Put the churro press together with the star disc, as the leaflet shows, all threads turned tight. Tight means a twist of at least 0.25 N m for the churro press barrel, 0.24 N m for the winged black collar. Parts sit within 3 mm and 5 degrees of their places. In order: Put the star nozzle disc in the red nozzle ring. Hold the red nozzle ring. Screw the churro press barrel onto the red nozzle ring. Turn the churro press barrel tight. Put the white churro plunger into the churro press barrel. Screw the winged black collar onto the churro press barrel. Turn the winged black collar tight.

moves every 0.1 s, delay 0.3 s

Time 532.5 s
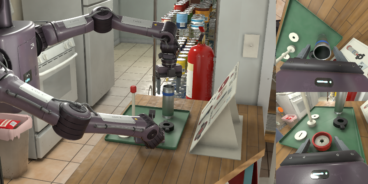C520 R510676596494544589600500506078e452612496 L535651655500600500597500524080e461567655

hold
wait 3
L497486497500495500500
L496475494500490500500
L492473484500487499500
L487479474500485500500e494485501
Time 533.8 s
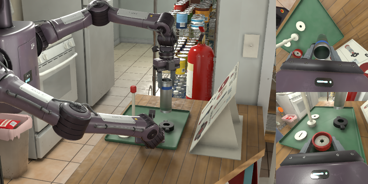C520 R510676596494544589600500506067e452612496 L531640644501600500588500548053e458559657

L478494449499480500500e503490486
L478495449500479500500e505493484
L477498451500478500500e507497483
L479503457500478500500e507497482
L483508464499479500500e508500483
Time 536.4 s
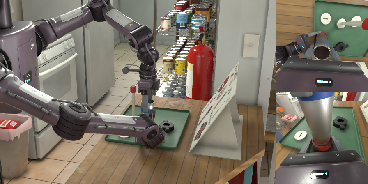C520 R510676596494544589600500506067e452612496 L510646595500600500528500596053e460553647

L499499499
hold
hold
hold
L499499500500523500500
L499499500500547500500
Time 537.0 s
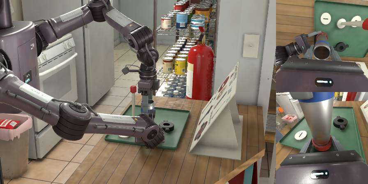C520 R510676596494544589600500506067e452612496 L510646595500600500528500596053e461554647

L499499500500554500500e499490491
L500499499500554499500
L500499499500554499500e501497494
L500499499500554499500e502503497
L500499500500554499500
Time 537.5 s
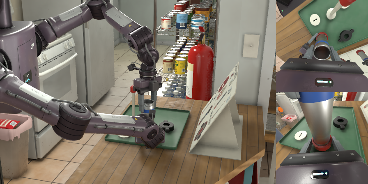C520 R510676596494545589600500506067e452612496 L510646596499600500581501558053e460551646

L500499500500555499500e502503498
L500499499500555499500
L500499499499554499500e503503498
L500499498499554499500
L500499498499552498500e502503498
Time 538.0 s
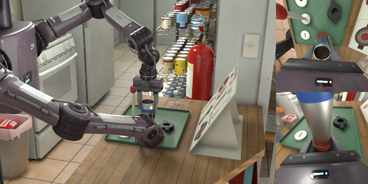C520 R510676596495544589600500506067e452612496 L510646596499600500591501459053e460550645

L499499498499539498500
L499499499499525499500
L500499499499519499500e502503499
L500499498499518499500e503507501
L500499498499518499500
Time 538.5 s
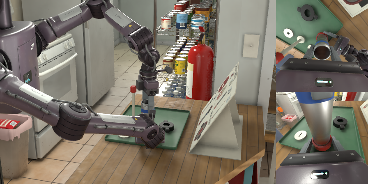C520 R510676596495545589600500506067e452612496 L511646595499600501526501403053e460550644

L499499498499518499500
L499499498499518499500
L499499498499518499500
L499499498499518499500e502503500
L499499498499518499500
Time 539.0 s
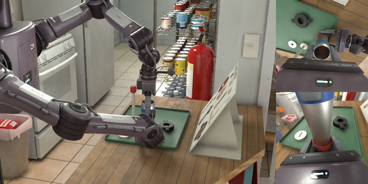C520 R510676596495545589600500506067e452612496 L511646595499600501491501400053e460550644

L499499499499517499500e502504501
L499499499499520499500
L499499498499534499500e501503499
L499499498499547499500
L499499498499553500500e502503499
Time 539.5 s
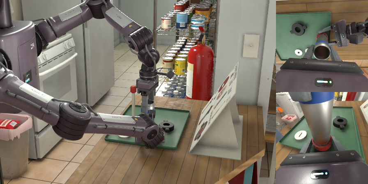C520 R510676596495545589600500506067e452612496 L511646595499600501457501410053e460550644

L499499498499554500500
R498499500 L498499499499554499500e501502500
L498499499499555499500e502505501
L498499499499555500500
L498500499499551500516
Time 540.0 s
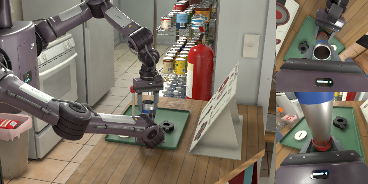C520 R510676596494544589600501506067e452612496 L510646595500600501402500479053e460549644

L498500499499531500500
hold
hold
L499499499500500500500
hold
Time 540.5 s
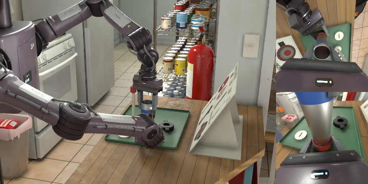C520 R510676596494545589600500506067e452612496 L510646595500600500417500556053e459548643

L498499500500496500500
L499500500500476500500
L499500501500455500500
L499499501500446500500
L499499500500444500500
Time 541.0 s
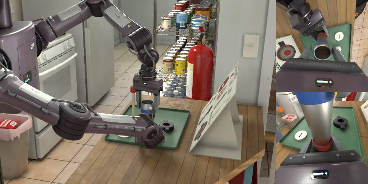C520 R510676596494544589600500506067e452612496 L510646595500600500413500550069e459548643

L498499500500444500500
L498500499500445500500
L499500499500445500500e503506498
L498499500500444500500e502501496
L498498499500444500500e501499496
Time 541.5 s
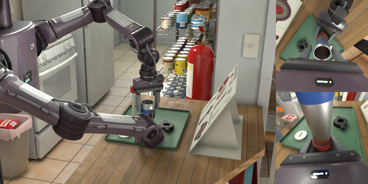C520 R510676596494545589600500506067e452612496 L510646595500600500413500451069e461555647

L498499499500445500500
L499499499501445500500e502501496
L499500500500447500500e502500495
L499499499500460500500
L498500500500474500500
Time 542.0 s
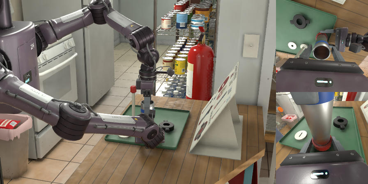C520 R510676596494545589600500506067e452612496 L510646595500600500501500400069e461557648

L498499499500481500500e501497495
L498499499500482500500
L499498499500482499500
L498499500500479500500
L498500500500466500500e502499494
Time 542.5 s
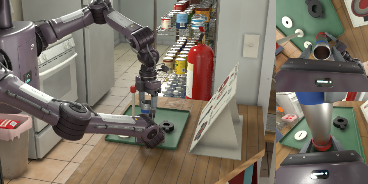C520 R510676596494545589600500506067e452612496 L510646595500600500559500419069e461556648

L499500499500455500500e502497493
L499498499500462500500
L498499500500474500500
L498500500500480500500e501498495
L499499499500482500500
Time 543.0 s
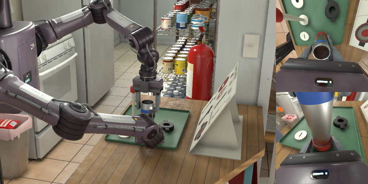C520 R510676596494545589600500506067e452612496 L510646595500600500595500468069e461556648

L499498499500482500500
L498499500500479500500
L498500500500466500500e502499495
L499499499500453500500e502498494
L499499499500446500500e502499495
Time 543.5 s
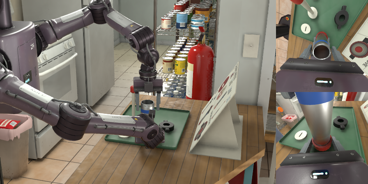C520 R510676596494544589600500506067e452612496 L510646595500600500600500507069e461556648

L498500500500448500500
L498499499500468500500e502503497
hold
L499498499500499500500
hold
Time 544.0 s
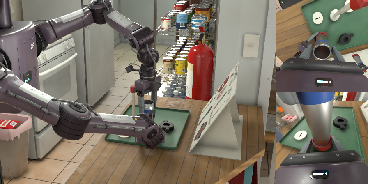C520 R510676596494544589600500506067e452612496 L510647595500600500559500581069e461556648

L498500500500500500475
hold
hold
L499499499
hold
hold
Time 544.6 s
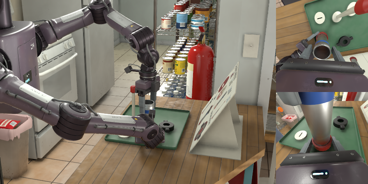C520 R510676596494545589600500506067e452612496 L510647595500600500556500583069e461556648

L499499499500504500500
L499499500500524500500
L499499500500545499500
L499499500500554499500e498489493
L499499500500555499500
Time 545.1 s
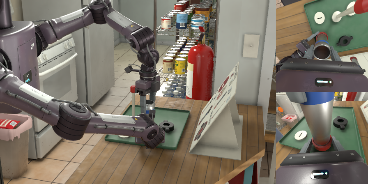C520 R510676596494544589600500506067e452612496 L510647595500600500558500581052e461556647

L499499499500555499500
L499499499500556499500e501496494
L499499500500556499500e502500496
L500499500500556499500e501501497
L499499500500555499500e502503498
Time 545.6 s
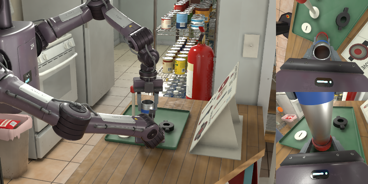C520 R510676596494545589600500506067e452612496 L510647595499600500600501498052e460551645

L500499499500555499500
L500499499500556499500e501500497
L500499499499553499500
L499499499499540499500e501500498
L499499499499526499500e502504501
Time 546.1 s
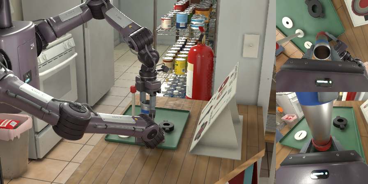C520 R511676596494545589600500506067e452612496 L510647595499600500546501411052e460550644

L499499499499520499500
L500499499499518499500e501502499
L500499499499518499500
L500499499499521499500e501501498
L499499499499534499500e502503499
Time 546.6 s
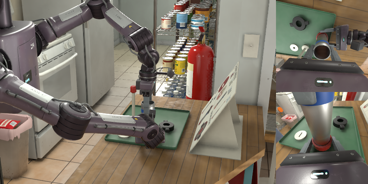C520 R511676596495545589600500506067e452612496 L510647596499600500478500402052e460550645

L499499499499548499500e502504500
L499499499499555499500e502502498
L499499498499556499500e502504499
L499499498499555500500
L499499499499555500500e502503498
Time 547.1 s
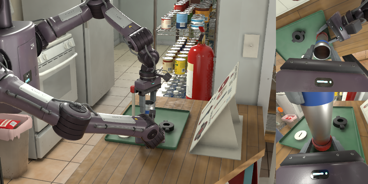C520 R511676596494545589600500506067e452612496 L510647596499600501427500431052e460550645

L499499499499556500500
L499499499499552500516
L499499499500532500500
L498499498500511500500
hold
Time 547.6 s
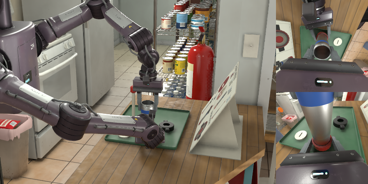C520 R510676596494544589600501506067e452612496 L510647596500600500405500531052e460550644

L498499500
hold
L499499500500496499500
L499500500500476499500
L498500500500455500500
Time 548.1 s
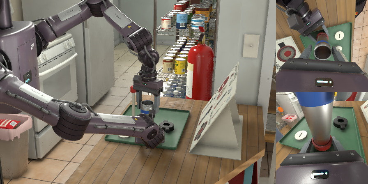C520 R510676596494545589600500506067e452612496 L510647595500600500418500557068e459548643

L498499500500446500500
L498499499500444500500
L499499500500444500500
L499499500500445500500
L498500500500445500500e503507500
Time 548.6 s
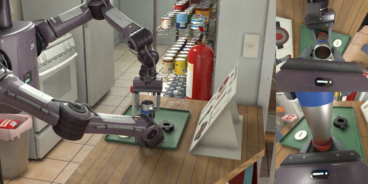C520 R510676596494545589600500506067e452612496 L510647595500600500400500503068e460552646

L498500499500444500500e502501497
L499499499500444500500
L498499499500445500500e501501497
L498499499500445500500
L499498499500447500500e501499496
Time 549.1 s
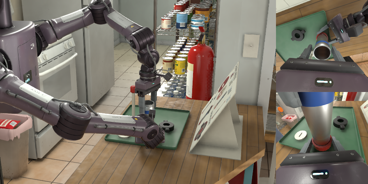C520 R510676596494545589600500506067e452612496 L510647595500600500450500413068e461556648

L499499500500460500500
L499499499500474499500
L498500500500480500500
L498499499500482500500e502499495
L498499500500482500500e501494493
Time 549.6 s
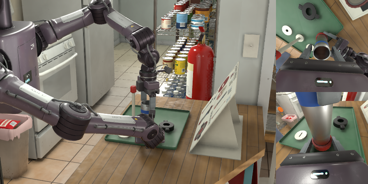C520 R510676596494545589600500506067e452612496 L511647595500600500543500410068e461557648

L498499499500480500500
L498499499500466500500e503505497
L499500500500454500500e502501495
L499499500500462500500
L498499499500475500500
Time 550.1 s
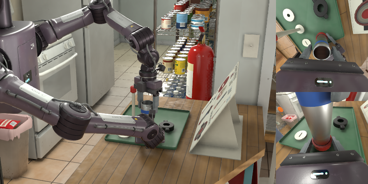C520 R510676596494544589600500506067e452612496 L510647595500600500573500432068e461556648

L498500500500480500500
L499499500500482500500e502499495
L499499499500482500500e501494493
L498499498500479500500
L498499499500466500500e503504497
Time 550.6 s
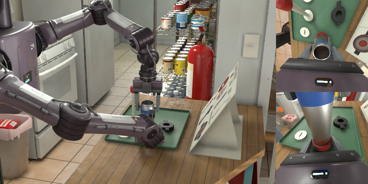C520 R510676596494545589600500506067e452612496 L510647595500600500599500488068e461558648

L499499500500452500500e502501496
L499499500500446500500e502501496
L498499500500449500500e501499496
L498499500500468500500
L498499499500489500500
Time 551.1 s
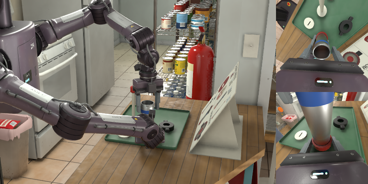C520 R510676596494544589600500506067e452612496 L511647595500600500589500546068e461556648

hold
hold
L499499500500500500475
hold
hold
hold
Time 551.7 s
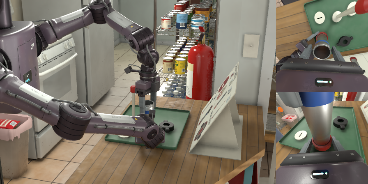C520 R510676596494545589600500506067e452612496 L510647595500600500556500583068e461556648

hold
hold
hold
hold
L498499499500504500500
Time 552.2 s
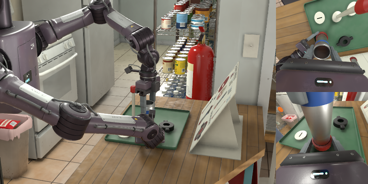C520 R510676596494545589600500506067e452612496 L511647595500600500556500583052e461556648

L498499499500524500500
L498500499500545500500e499490492
L499500500500554500500
L499500500500556500500
L499500500500556499500
